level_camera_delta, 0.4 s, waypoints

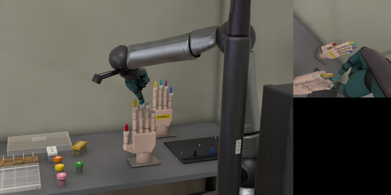R -17 363 1325, 41 88 25, -13 -22 97, 7, tips 15 31 124, 15 63 126, 7 42 72, -10 39 63, -22 40 57. Camera 616, 0 27 96, 100 -1 0

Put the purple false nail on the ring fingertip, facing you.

R556501513497499500501t500500500i500500500m499500502r500500502l500500502
